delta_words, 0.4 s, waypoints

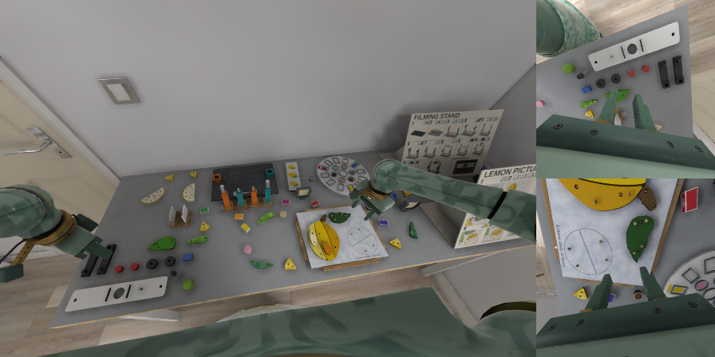R 344 584 332, 1 100 0, -49 0 87, 49. L -434 476 154, 0 100 -1, -92 1 40, 27. Base. Head -8 50. Camera 667, 0 77 64, 100 0 0

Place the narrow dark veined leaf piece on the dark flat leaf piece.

R right 107 up 12 near 28 tipnear 1 ccw 24 L right 0 tipaway 0 B500500500 E499500
